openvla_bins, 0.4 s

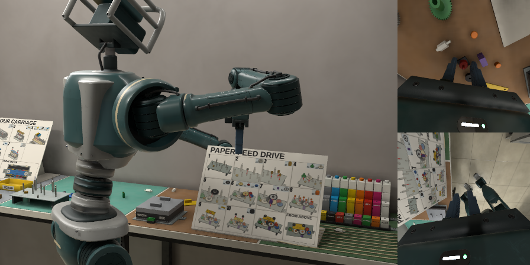R 119 49 1490, -3 99 16, -6 16 -99, 19. L 93 268 1959, -2 99 17, -91 5 -41, 32. Base. Camera 1408, 1 -99 -17

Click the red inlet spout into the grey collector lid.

128 128 128 128 128 128 44 128 129 128 128 128 128 0 128 128 128
